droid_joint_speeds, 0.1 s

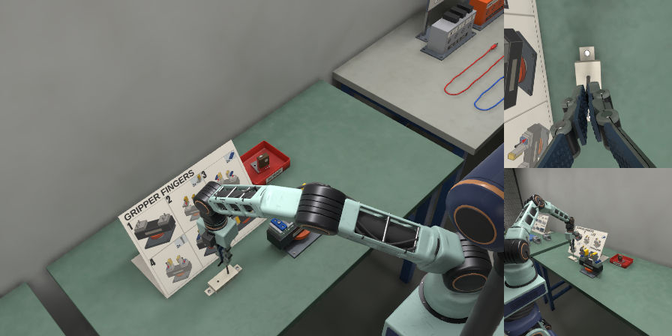R joints -45 58 -31 73 28 58 89, 576 268 105, 0 -4 -100, -98 -20 1, 4. Torso joints 427. Base. Camera -176 749 1426, 53 -43 -73, -68 -73 -6

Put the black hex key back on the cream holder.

[-0.01, 0.01, 0.01, 0.02, 0.01, -0.03, 0.00, 1.00, 0.000, 0.000, 0.000, 0.00]
